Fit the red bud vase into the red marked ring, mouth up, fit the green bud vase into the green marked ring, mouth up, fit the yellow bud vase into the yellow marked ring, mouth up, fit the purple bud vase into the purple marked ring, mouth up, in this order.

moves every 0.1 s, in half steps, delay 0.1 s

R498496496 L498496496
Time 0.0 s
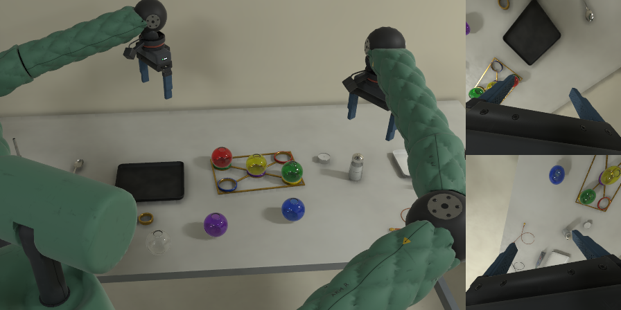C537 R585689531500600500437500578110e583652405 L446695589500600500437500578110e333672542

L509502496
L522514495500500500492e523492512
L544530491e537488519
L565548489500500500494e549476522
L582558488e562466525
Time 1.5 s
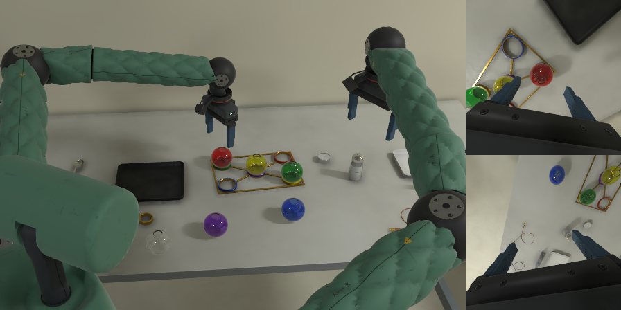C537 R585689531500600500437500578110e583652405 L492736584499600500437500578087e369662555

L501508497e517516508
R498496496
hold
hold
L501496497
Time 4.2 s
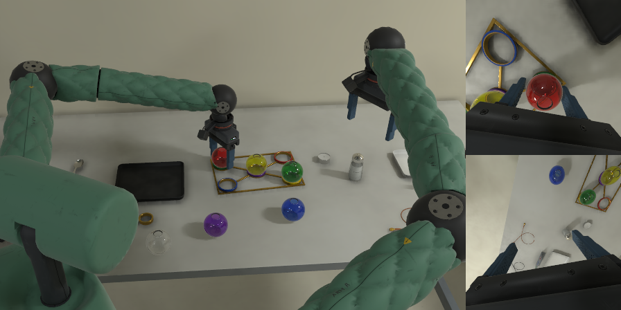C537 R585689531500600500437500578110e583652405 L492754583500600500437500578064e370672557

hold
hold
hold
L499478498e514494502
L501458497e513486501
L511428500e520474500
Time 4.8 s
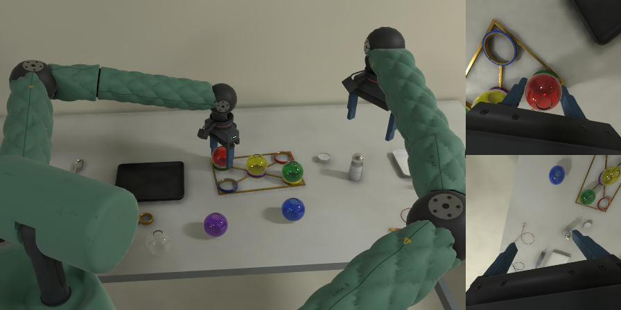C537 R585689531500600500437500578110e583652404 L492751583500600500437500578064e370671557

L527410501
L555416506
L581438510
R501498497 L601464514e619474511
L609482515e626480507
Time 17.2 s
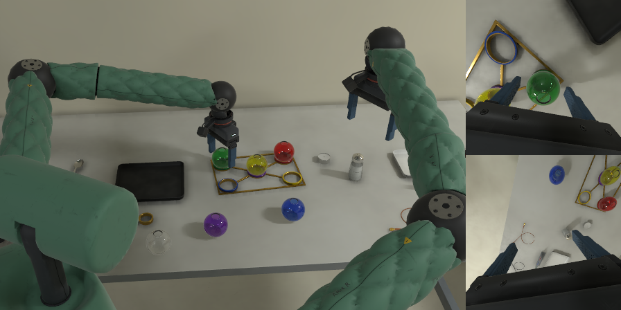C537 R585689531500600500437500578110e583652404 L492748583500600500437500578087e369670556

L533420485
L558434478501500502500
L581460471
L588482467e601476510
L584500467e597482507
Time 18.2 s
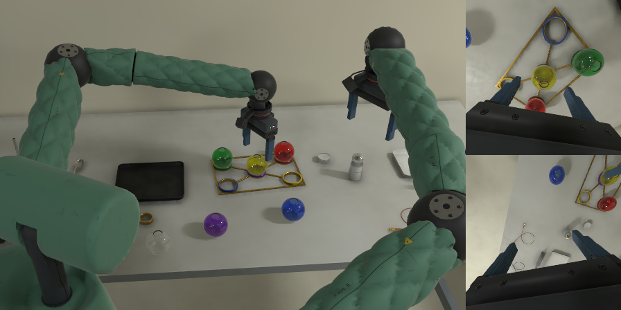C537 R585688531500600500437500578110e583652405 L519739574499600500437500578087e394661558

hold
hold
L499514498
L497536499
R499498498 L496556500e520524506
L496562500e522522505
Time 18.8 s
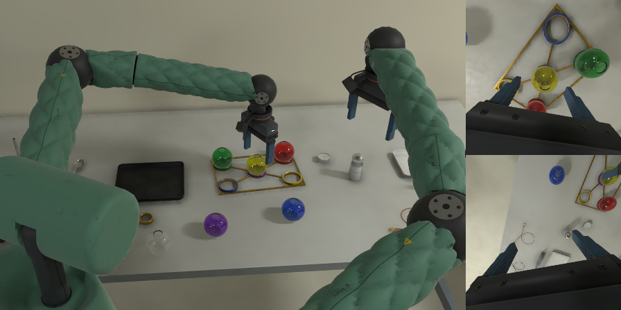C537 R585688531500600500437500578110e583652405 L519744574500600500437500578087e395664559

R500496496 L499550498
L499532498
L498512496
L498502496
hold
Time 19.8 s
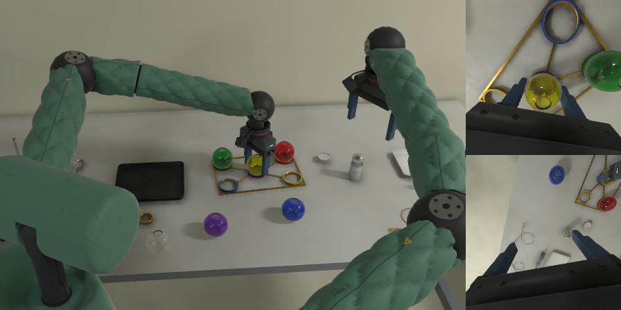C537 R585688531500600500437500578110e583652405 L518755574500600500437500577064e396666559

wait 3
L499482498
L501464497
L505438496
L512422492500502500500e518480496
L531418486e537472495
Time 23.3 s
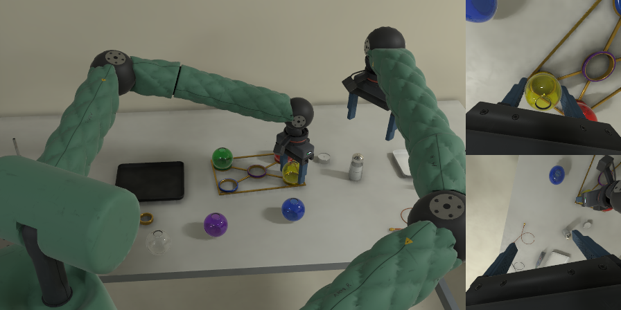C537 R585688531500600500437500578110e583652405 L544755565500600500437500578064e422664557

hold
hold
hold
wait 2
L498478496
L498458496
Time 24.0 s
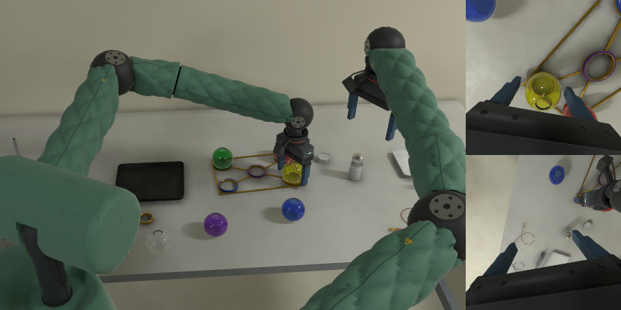C537 R585689531500600500437500578110e583652405 L544754565500600500437500578087e421664557

L495432494
L486416484e496476495
L467418464e474470496
L446440443e462478499
L429468429e449492503
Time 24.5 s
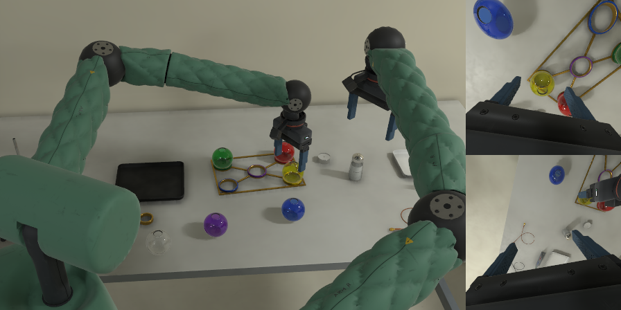C537 R585688531500600500437500578110e583652405 L540738561501600501437500578087e416658556

L425486424498500501500e447502504
L425496424e449506503
L423500420e451508502
L425498420e448504501
L423498420e452508500
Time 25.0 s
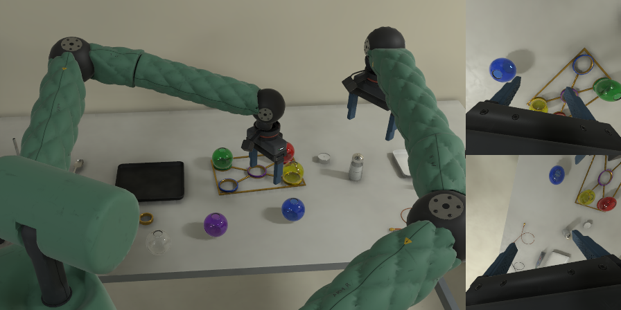C537 R585688531500600500437500578110e583652405 L521735542501600500437500578087e398656557

L423496420e452510500
L423498420e452514500
L423498420e453514499
L424500422e455516498
L428502427e463516497
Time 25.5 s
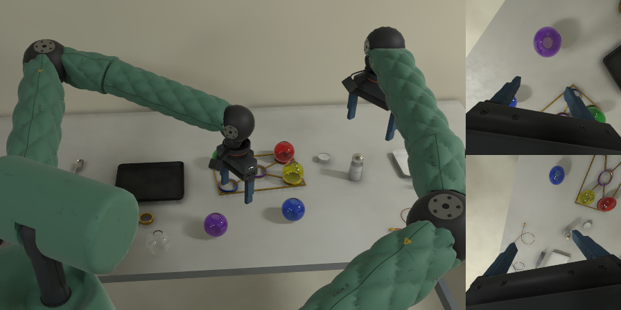C537 R585688531500600500437500578110e583652405 L499735520501600500437500578087e379658556

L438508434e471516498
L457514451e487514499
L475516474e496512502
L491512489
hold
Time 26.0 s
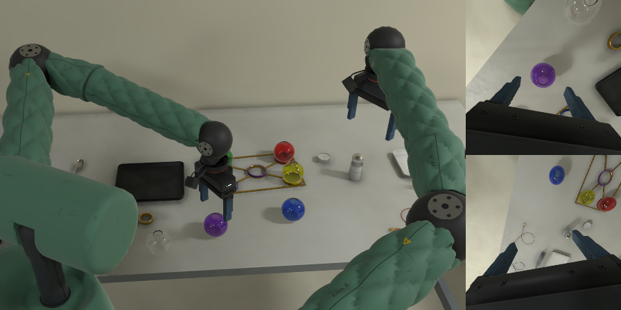C537 R585688531500600500437500578110e583652405 L489739511501600500437500578087e374660555

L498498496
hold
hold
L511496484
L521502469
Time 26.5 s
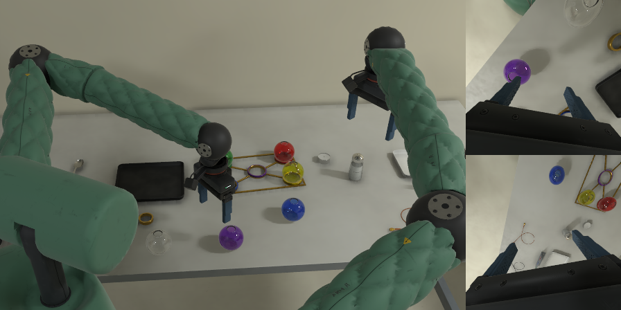C537 R585688531500600500437500578110e583652405 L489739510500600500437500578087e374660555

L531520456
L532542453e578498509
L521556469e561506508
L507562486
L495574498502500504500
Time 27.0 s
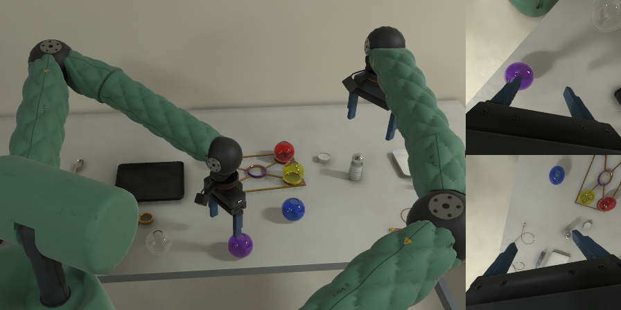C537 R584688531500600500437500578110e583652405 L496744502504600498438504578085e384659557

L501500502501500502500e510504502
L504496498e522490501
L505498498e533484501
hold
L492498497
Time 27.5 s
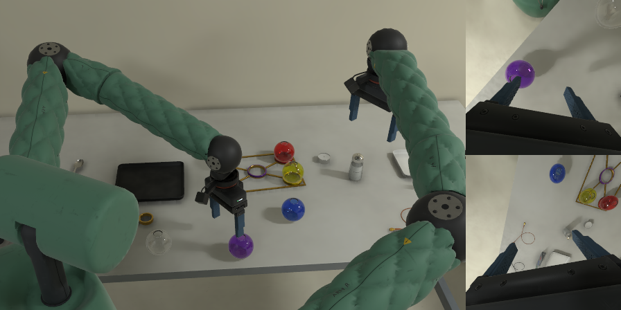C537 R586689531500600500438500578110e583652405 L497744502504600497438505578087e384659557

R489492496
L494496501503500501497
R503498497
hold
R500496496 L499498498
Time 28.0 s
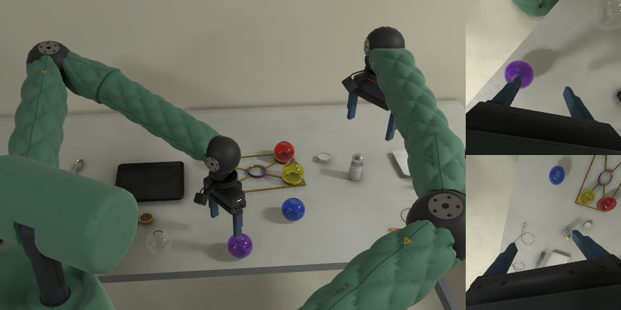C537 R585688531500600500437500578110e583652405 L496744502504600498438504578084e384658557

hold
L497494499501500502503
L497484499
L499472498
L500468496
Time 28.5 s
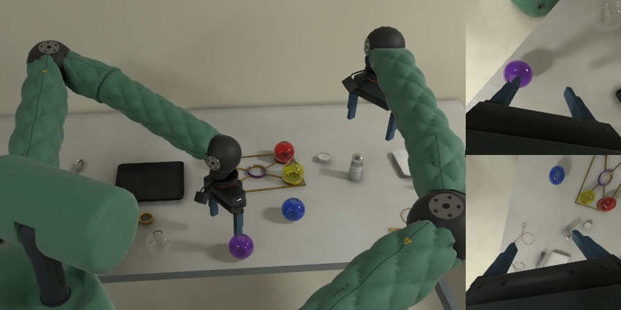C537 R585688531500600500437500578110e583652405 L496742502503600498438503578087e384658556

L506470489503500501500
L515480476503500503500
L527492462504500505500e567472499
L532502453
L532504453502500504500
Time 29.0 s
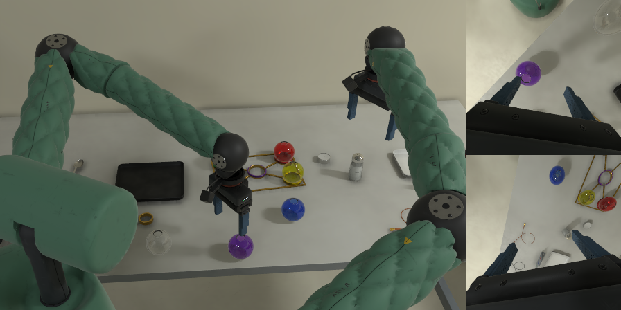C537 R585688531500600500437500578110e583652405 L500738497501600501438500578087e391653556

L523506463
L514504476501500502500
hold
hold
R499498498
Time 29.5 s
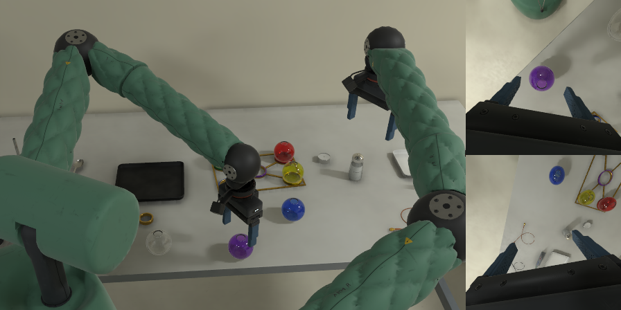C537 R585688531500600500437500578110e583652405 L504740491499600501437499578087e403650555

hold
hold
R500496496 L501498497
hold
hold
L499498498
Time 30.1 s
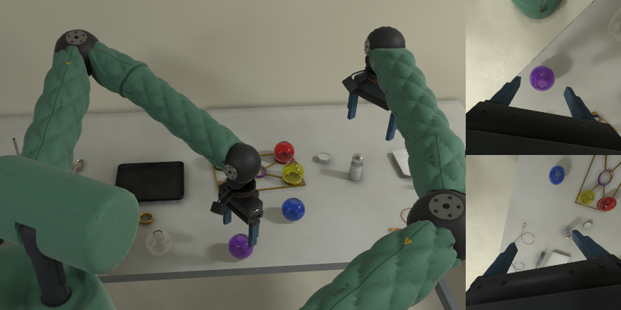C537 R585688531500600500437500578110e583652405 L504740490499600501437499578087e403650555

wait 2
L502516495
L502536495
L503556497e524526509
L504562498499500498500e524532509
L501550497e518528507
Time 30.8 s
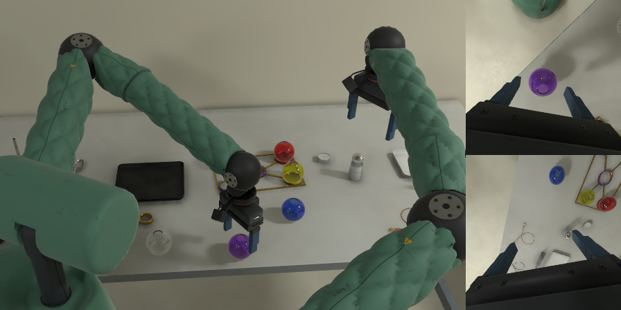C537 R585688531500600500437500578110e583652405 L505747490499600501437499578087e406653556

L498532496
L498514496
hold
hold
L501496497500500500466
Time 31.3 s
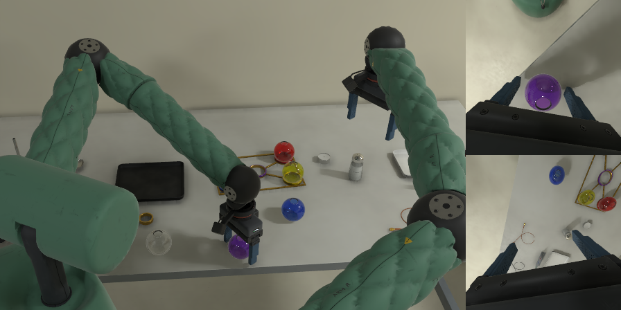C537 R585688531500600500437500578110e583652405 L505755490500600500437499578087e408657557

hold
hold
hold
hold
hold
L499480498
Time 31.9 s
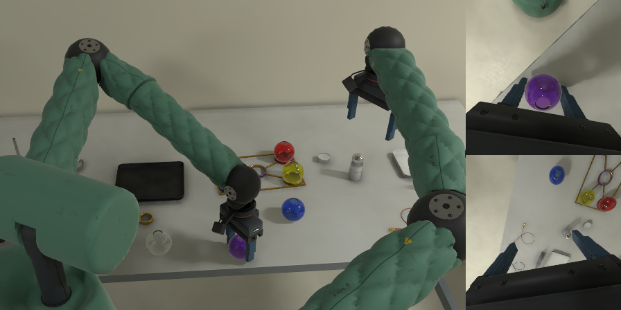C537 R585688531500600500437500578110e583652405 L505755490500600500437500578064e408657557

L500456500
L501428508
L503410523e469474494
L508416551e459482496
L512436580e456496500
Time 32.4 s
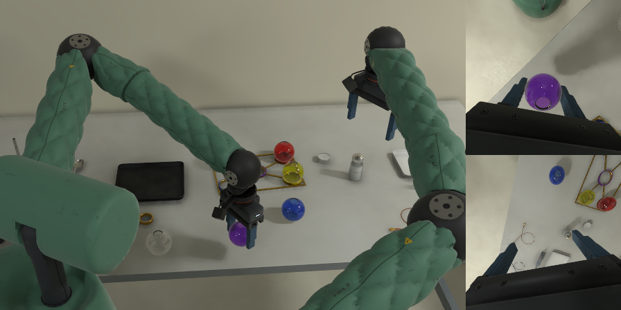C537 R585688531500600500437500578110e583651405 L506740494500600500437500578064e400651555

L513466599500498500500e460510503
L517484606e471518504
L517494613e483524505
R500496496 L518496610e490522507
L517496608e494516505
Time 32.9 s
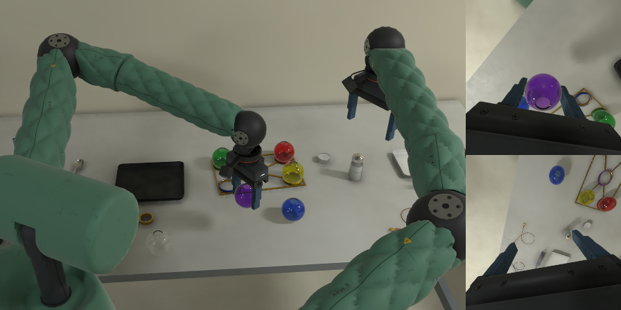C537 R585688531500600500437500578110e583652405 L510734521500600499437500577064e391654556

L516496611e498518505
L516496611e507518506
L517496608e513514505
L518498610e522514505
L517498608e527514506
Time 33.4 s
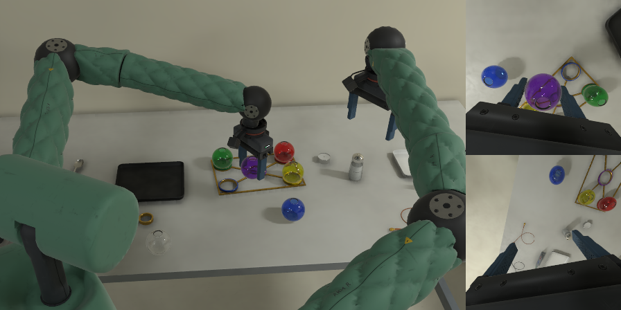C537 R585688531500600500437500578110e583652405 L514734550500600499437500577064e390657557

L518500604e531514506
L513508588e533514505
L510516561
R498496496 L507516534
L503510512
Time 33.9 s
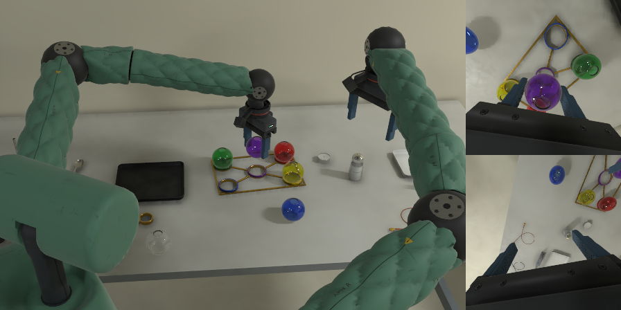C537 R585688531500600500437500578110e583652404 L518737573500600500437500577064e393660558

hold
hold
hold
L501512497
L501530497
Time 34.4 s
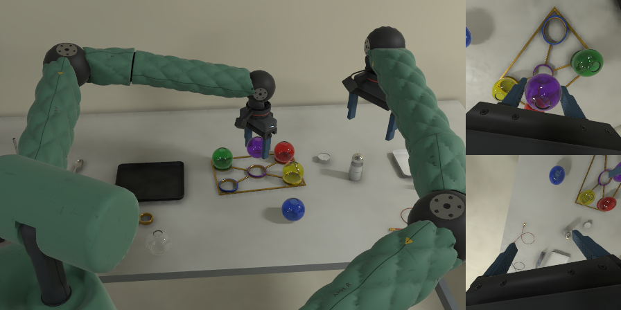C537 R585688531500600500437500578110e583652404 L518738574500600500437500577064e394661558

L501548497
L501552497e525524506
L501548497e527522506
L501536497e524518505
L500526496e521516504
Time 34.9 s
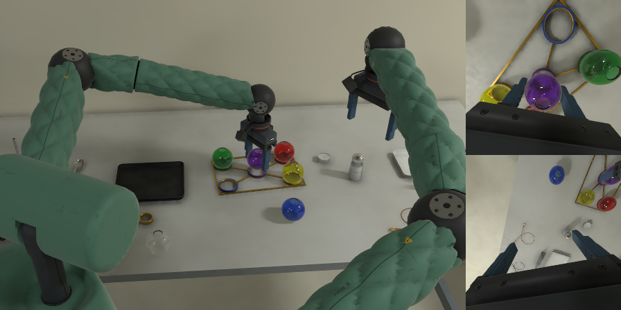C537 R585688531500600500437500578110e583652404 L519751574500600500437500577064e396665559

L498516496
L499506498
hold
hold
hold
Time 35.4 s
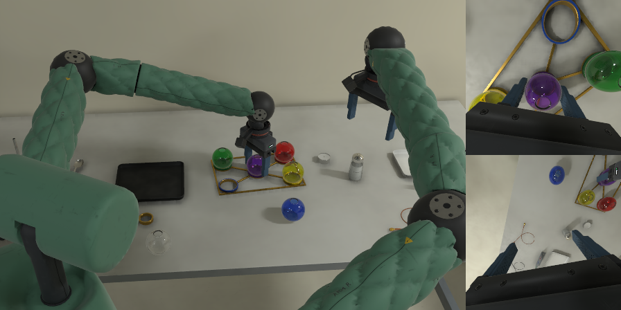C537 R585688531500600500437500578110e583652405 L518755574500600500437500577064e396666559

L501498497500500500523
hold
hold
hold
L498484496
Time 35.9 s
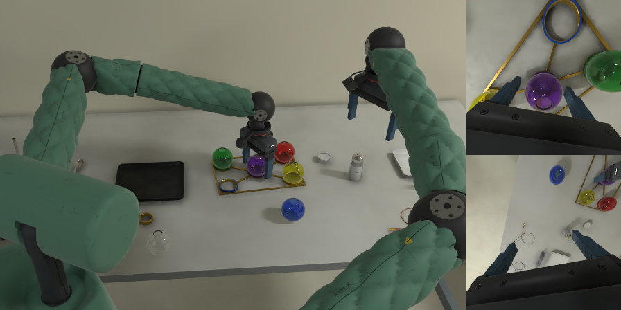C537 R585689531500600500437500578110e583652404 L519755574500600500437500577087e396666559

L498466496
L498440496
L498416495e506476495
L490400487500502500500e497468493
L479394472e483470492
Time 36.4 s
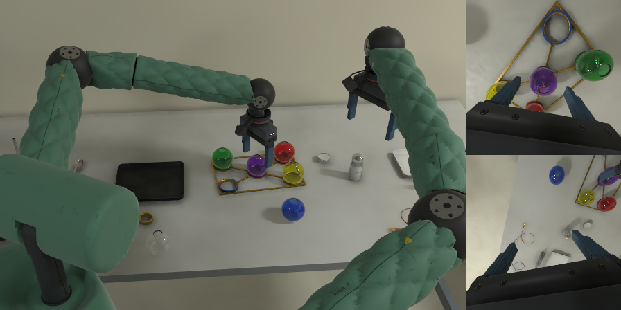C537 R585688531500600500437500578110e583652404 L518739573500600500437500578087e393660558

L465398456e470474491
L457412443e464482492
L450422437e459486492
L450430437e459490492
L459444446498500501500e471492493
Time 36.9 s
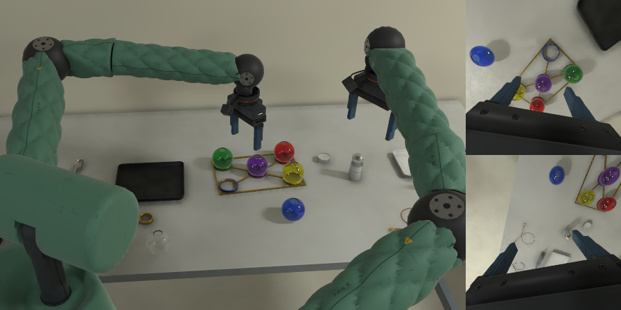C537 R585688531500600500437500578110e583652405 L507717560501600501437500578087e380655555

L471460458
L483476477
L492488488
hold
hold
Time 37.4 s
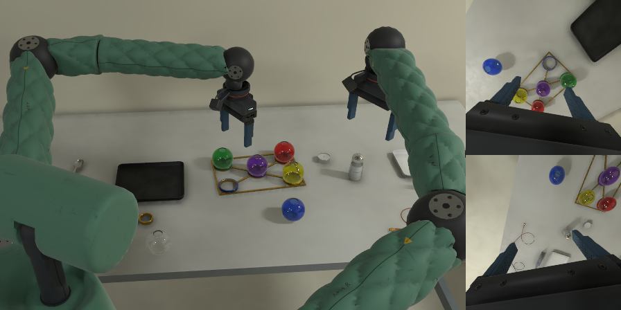C537 R585689531500600500437500578110e583652405 L503712554500600500437500578087e375654554

hold
hold
hold
hold
L500496496
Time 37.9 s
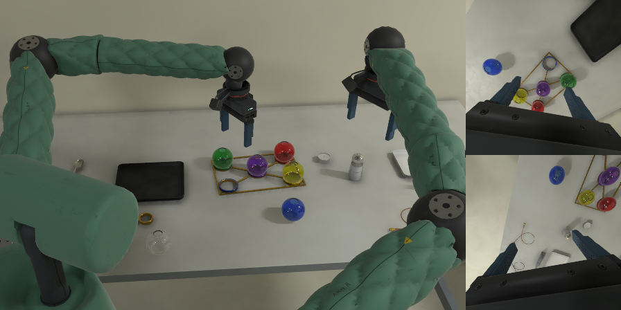C537 R585688531500600500437500578110e583652405 L503712554500600500437501578087e375654554

hold
hold
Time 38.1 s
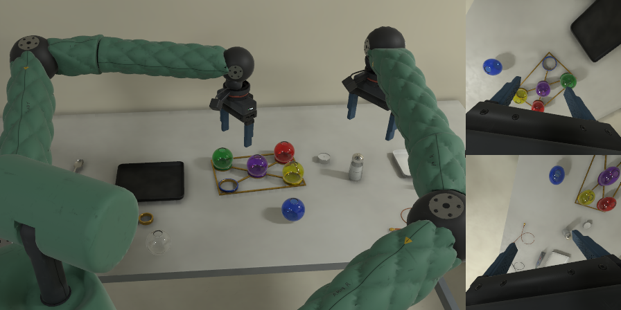C537 R585688531500600500437500578110e583652405 L503712554500600500437501578087e376654554

hold
hold
hold
hold
hold
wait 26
done
